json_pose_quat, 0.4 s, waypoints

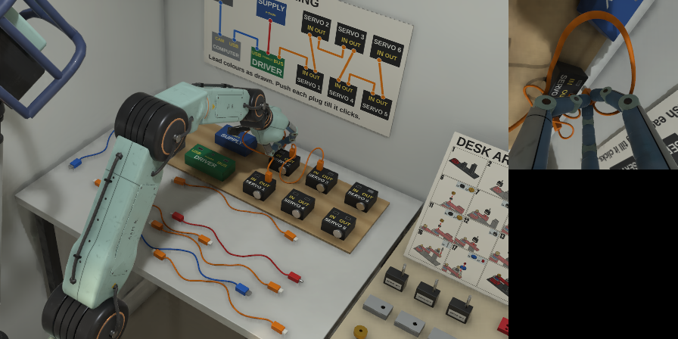R 681 6 87, 67 -6 -74, 74 7 66, 9, tips 0 -13 140, 13 -4 143, -10 -4 143. Base. Camera -564 -673 1152, 66 40 -64, 56 -83 5
{"arm": {"position": [0.681, 0.006, 0.087], "rotation": [0.280, 0.642, 0.677, 0.224], "gripper": 0.009, "thumb": [0.000, -0.013, 0.140], "index": [0.013, -0.004, 0.143], "middle": [-0.010, -0.004, 0.143]}, "base": [0.000, 0.000, 0.000]}

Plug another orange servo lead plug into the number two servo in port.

{"arm": {"position": [0.680, 0.005, 0.084], "rotation": [0.280, 0.644, 0.676, 0.225], "gripper": 0.023, "thumb": [0.000, -0.008, 0.138], "index": [-0.022, -0.010, 0.117], "middle": [0.023, -0.010, 0.118]}}
